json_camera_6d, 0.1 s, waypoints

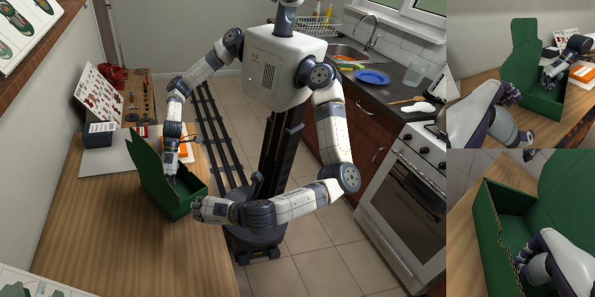R -201 146 1044, -6 83 56, -6 55 -83, 0, tips 11 43 120, 18 46 123, 4 48 124, -12 51 122, -28 53 109. L -38 180 822, -17 25 95, 97 22 11, 61, tips 15 -9 124, 21 -85 125, 4 -86 125, -12 -87 122, -27 -90 109. Base. Camera 1654, 5 -77 -64
{"right": {"position": [-0.201, 0.146, 1.044], "rotation": [0.996, 0.083, -0.015, -0.059, 0.553, -0.831], "gripper": 0.000, "thumb": [0.011, 0.043, 0.120], "index": [0.018, 0.046, 0.123], "middle": [0.004, 0.048, 0.124], "ring": [-0.012, 0.051, 0.122], "little": [-0.028, 0.053, 0.109]}, "left": {"position": [-0.038, 0.180, 0.822], "rotation": [0.183, -0.942, 0.283, 0.969, 0.221, 0.111], "gripper": 0.061, "thumb": [0.015, -0.009, 0.124], "index": [0.021, -0.085, 0.125], "middle": [0.004, -0.086, 0.125], "ring": [-0.012, -0.087, 0.122], "little": [-0.027, -0.090, 0.109]}, "base": [0.000, 0.000, 0.000]}

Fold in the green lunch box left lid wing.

{"right": {"position": [-0.203, 0.153, 1.052], "rotation": [0.995, 0.092, -0.029, -0.075, 0.560, -0.825], "gripper": 0.000, "thumb": [0.014, 0.035, 0.122], "index": [0.022, 0.050, 0.125], "middle": [0.004, 0.050, 0.126], "ring": [-0.012, 0.051, 0.122], "little": [-0.027, 0.053, 0.109]}, "left": {"position": [-0.061, 0.193, 0.813], "rotation": [0.078, -0.978, 0.193, 0.968, 0.120, 0.218], "gripper": 0.065, "thumb": [0.015, -0.007, 0.124], "index": [0.021, -0.086, 0.125], "middle": [0.004, -0.087, 0.125], "ring": [-0.012, -0.088, 0.122], "little": [-0.027, -0.090, 0.108]}, "base": [0.000, 0.000, 0.001]}
